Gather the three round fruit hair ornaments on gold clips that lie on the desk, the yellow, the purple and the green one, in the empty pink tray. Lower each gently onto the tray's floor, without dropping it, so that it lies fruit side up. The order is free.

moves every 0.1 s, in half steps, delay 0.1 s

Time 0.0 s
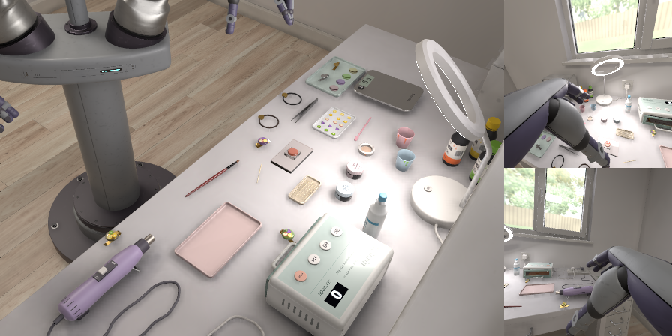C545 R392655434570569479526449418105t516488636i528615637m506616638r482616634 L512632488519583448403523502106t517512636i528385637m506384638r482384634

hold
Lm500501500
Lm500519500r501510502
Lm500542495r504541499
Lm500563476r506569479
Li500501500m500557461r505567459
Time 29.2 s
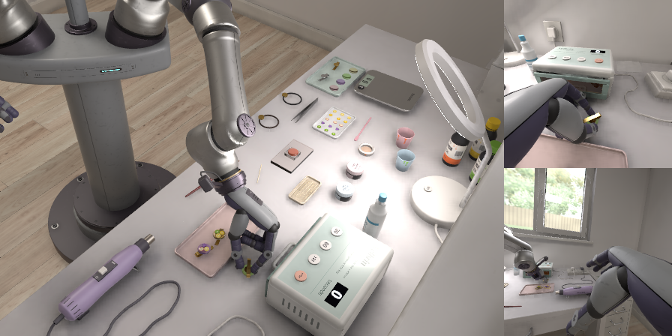C545 R392655434570569479526449418105t516488636i528615637m505616638r482616634 L507706387481584449404494526000t517464636i524435637m506466589r489471579

L504500499502524500500
L504500499500514500500t500499500i500502500
Lt501500500i500499500
Lt500501500
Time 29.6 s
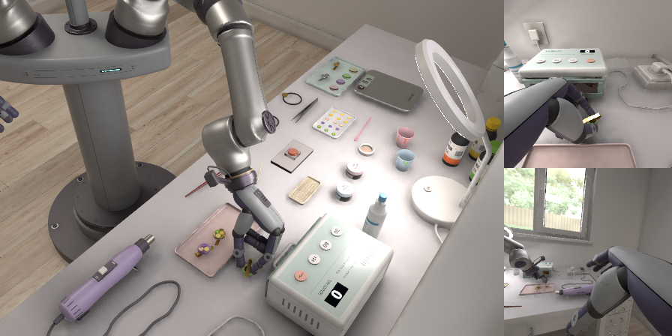C545 R392655434570569479526449418105t516488636i528615637m506616638r482616634 L507706388475584452407494537000t517464637i524435637m505466589r489471579

Lt500502500i500498500
Lt500503500i500497500
Lt500503500i500496500
Lt500507500i501492500m500499504r500500504
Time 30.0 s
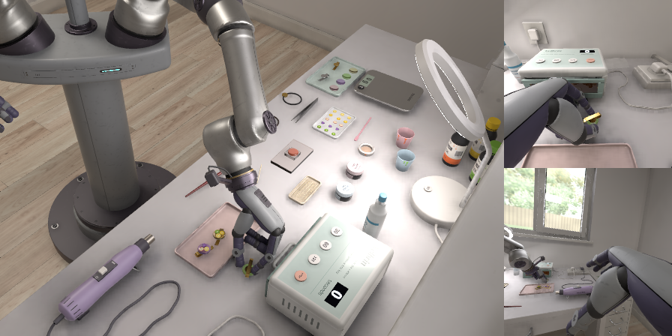C545 R392655434570569479526449418105t516488636i528615637m506616638r482616634 L507706388475584452407493537001t518467637i524432637m506466589r489471579

Lt499507500m500498507r500499506
Li500495501m500498507r500499507
Lm500498505r500499505
L498494500500500502500t500502500i500498500m500499503
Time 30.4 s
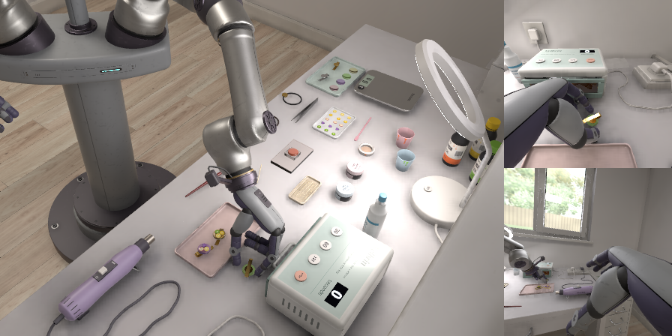C545 R392655434570569479526449418105t516488636i528615637m506616638r482616634 L507706387475584452407493537013t517474637i525424638m505464596r489470586

L499482502499496504500i500499500
L497474505499490504500t500504500i501496500m500500501
L492474508499484506500m500500501
L488478511498478511500t500505500i501494500r500500501
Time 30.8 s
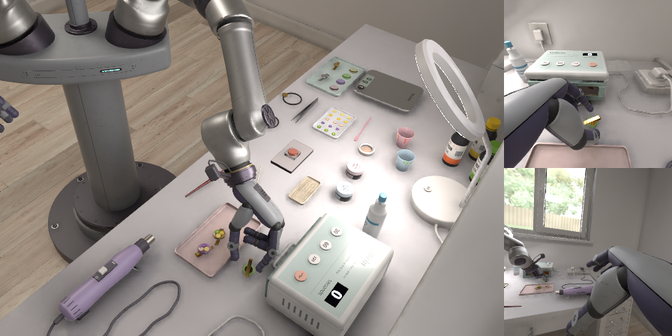C545 R392655434570569479526449418105t516488636i528615637m505616638r482616634 L506701388475583450405490531018t517477636i525421638m506464598r489470587

L489484513499472513500t500505500
L485490514499470515500t500505500i500496500
L483494516497470515500t500507500i501494500
L485498516497470515500
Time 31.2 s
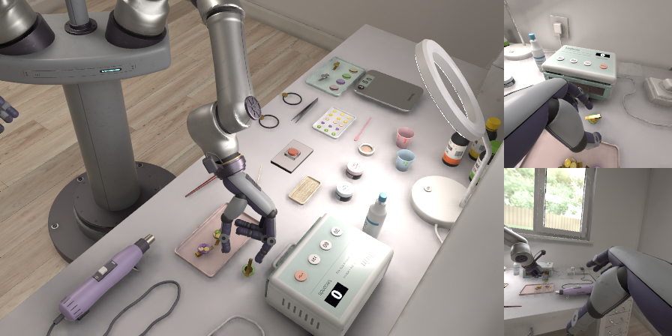C545 R392655434570569479526449418105t516488636i528615637m506616638r482616634 L504699391479580443402481510027t516483637i526415638m506464599r489470588

L483498514499470515500
L485500514499470515500
L485502514499472515500
L488504511498478511500
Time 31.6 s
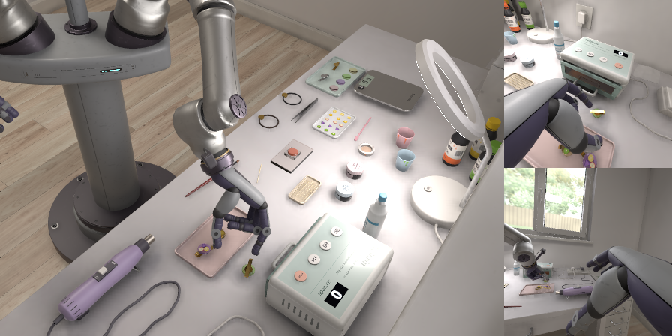C545 R392655434570569479526449418105t516488636i528615637m505616638r482616634 L501699394483577438405470488032t516486636i526412638m506464599r489470588

L492504508500484508500
L495504505501490504500
L499502502500496502500
hold
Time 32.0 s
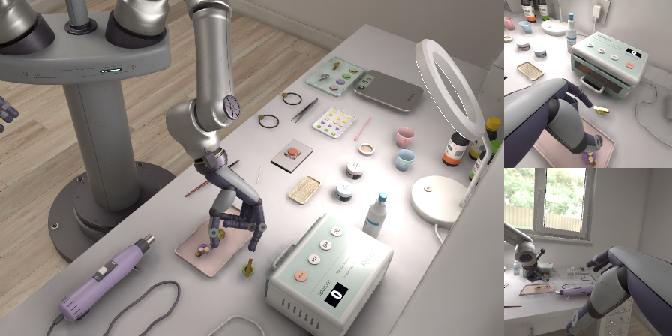C545 R392655434570569479526449418105t516488636i528615637m505616638r482616634 L499699395486576437408467480032t516486636i526412638m505464599r489470588

hold
hold
L500504498
L500508498498500500500
L501510498
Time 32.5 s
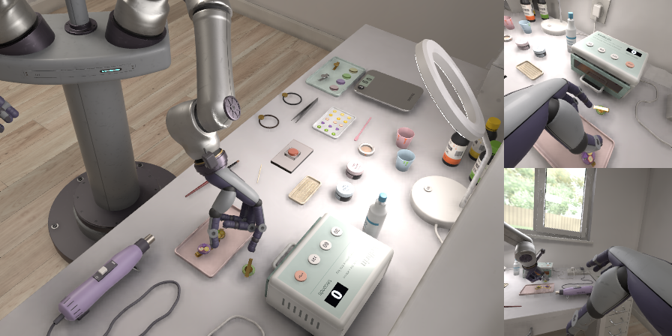C545 R392655434570569479526449418105t516488636i528615637m506616638r482616634 L499700395485576436408466481032t516486636i526412638m505464599r489470588

L501510496
L501512496
L501512498
L501510498
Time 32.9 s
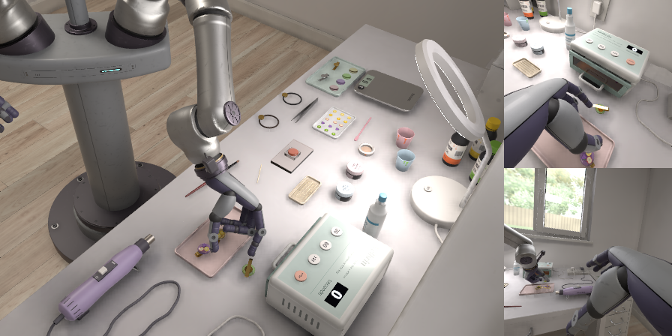C545 R392655434570569479526449418105t516488636i528615637m505616638r482616634 L500702394485576436408466481032t516486636i526412638m506464599r489470588

L500510498
L500512500
L500512500
L500508500
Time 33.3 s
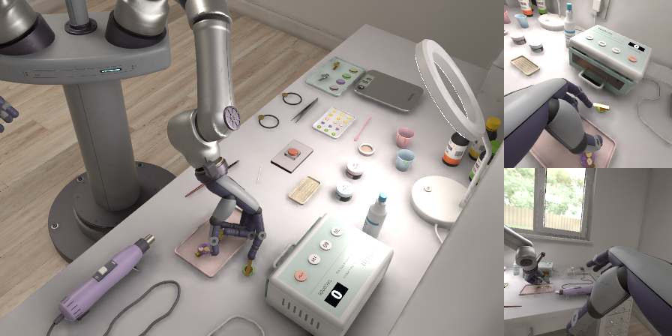C545 R392655434570569479526449418105t516488636i528615637m506616638r482616634 L500704394486575436408466481032t516486636i526413638m506464599r489470588

L498500500
Li500498500
Li500498500
hold
hold
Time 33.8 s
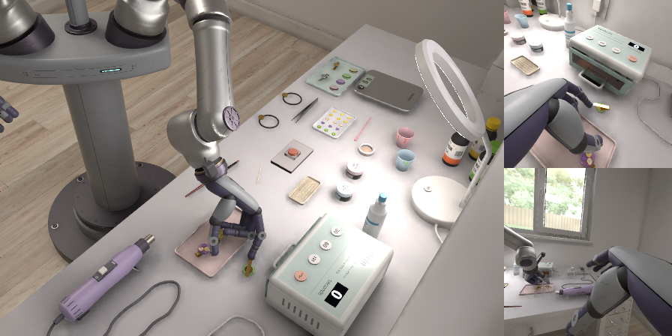C545 R392655434570569479526449418105t516488636i528615637m505616638r482616634 L500704394486576436408466481033t517487636i526412638m506464599r489470588

Li500499501
L501500498
L501500494
L498500492i500498500
L496500491
L498498490
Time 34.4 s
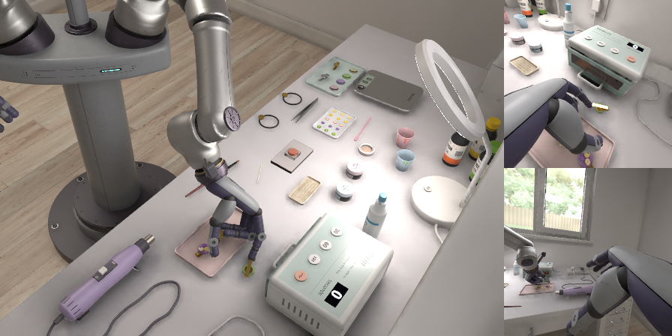C545 R392655434570569479526449418105t516488636i528615637m505616638r482616634 L499704393486576436408466481033t517487636i526411639m506464599r489470588

L498498490
L498496492i500501500
L499492494
L499488494
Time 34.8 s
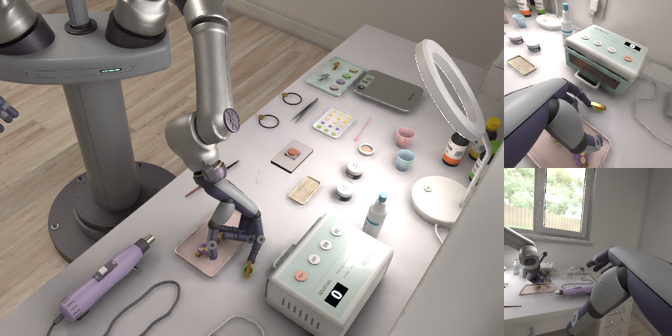C545 R392655434570569479526449418105t516488636i528615637m506616638r482616634 L499703391486576436408466481033t517487636i526410639m506464599r489470588

L498488492
L498490492
L498488492
L498486490
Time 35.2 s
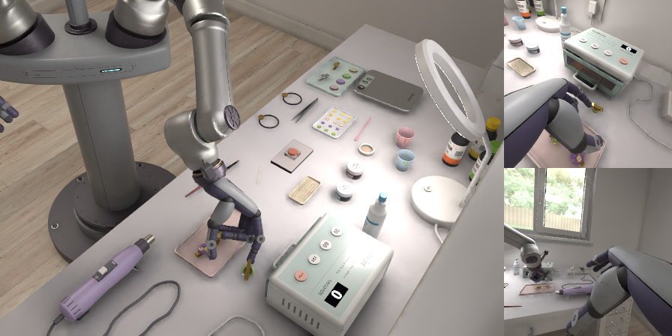C545 R392655434570569479526449418105t516488636i528615637m505616638r482616634 L499701390485576436408466481033t517487636i526411639m505464599r489470588

L497488488
L497490488
L497490486
L497492486
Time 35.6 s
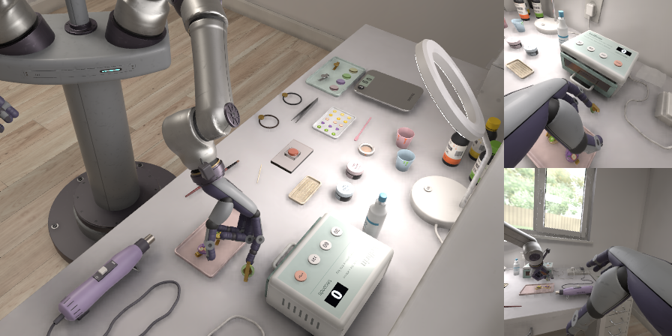C545 R392655434570569479526449418105t516488636i528615637m506616638r482616634 L498698387485576436408466481033t517487636i526411639m505464599r489470588

L497492486
L498492484
L498494484
L496496484
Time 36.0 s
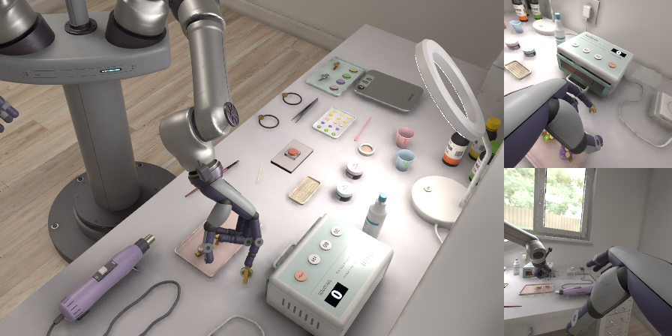C545 R392655434570569479526449418105t516488636i528615637m505616638r482616634 L497697384485576436408466481033t517487636i526411639m506464599r489470588

L496496484
L496498484
L496500482
L496500482
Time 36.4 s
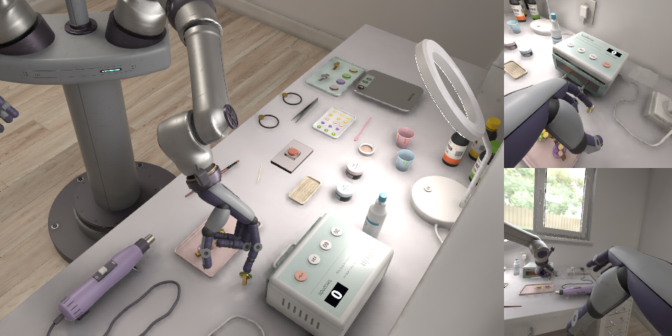C545 R392655434570569479526449418105t516488636i528615637m506616638r482616634 L497696381485576436408466481033t517487636i526411639m506464599r489470588

L496502484
L498500484
L496500484
L496500484
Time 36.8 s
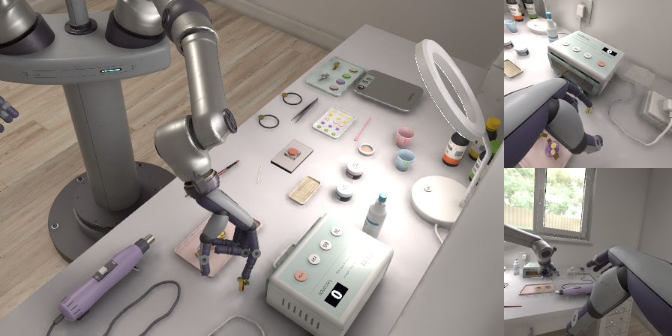C545 R392655434570569479526449418105t516488636i528615637m505616638r482616634 L496696377485576436408466481033t517487636i526411639m505464599r489470588

L497502486
L497500486
L499498488
L503498493499502496500t500495500i500505499
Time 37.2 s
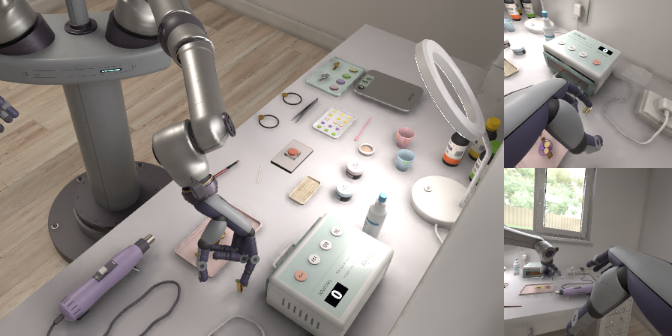C545 R392655434570569479526449418105t516488636i528615637m505616638r482616634 L495696374485576436408466481033t517487636i526411639m505464599r489470588

L510494506498506492500
L519492518497512488500i500505500
L528496530496518482500t500499500i500502500
L532504538495522479500t500497500i500503500m500501496r500501496
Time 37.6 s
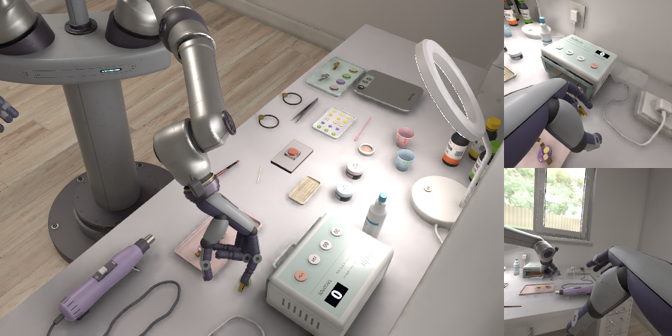C545 R392655434570569480526449418105t516488636i528615637m505616638r482616634 L498695376486576436405472487026t517482636i525416638m506464599r489470588

L532506542494524477500t500501500i500500501m500499500r500499500
L529508536497522478500t500497500i500504500m500500499r500500499
L523506527498518484500t500499500i500499500m500499502r500499502
L514504517500510490500t500499500
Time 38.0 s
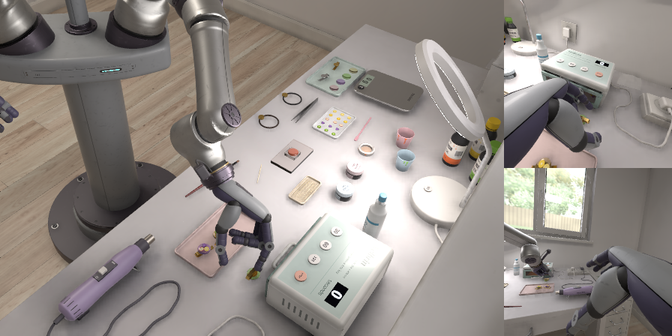C545 R392655434570569480526449418105t516488636i528615637m505616638r482616634 L505696384488575435401488505023t517481637i525419638m505464597r489470587

Li500498500m500500501
hold
L500500500500500500500
hold
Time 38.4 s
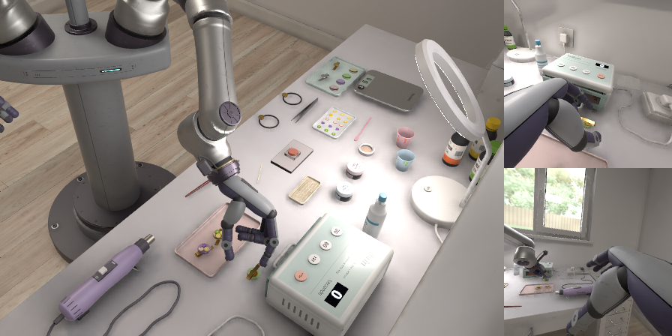C545 R392655434570569479526449418105t516488636i528615637m506616638r482616634 L506696385488575436401491508024t517480637i525417638m505464598r489469588

hold
hold
L507500504506508499500t500497500i500504500
L514500509513516495500t500495500i500505500
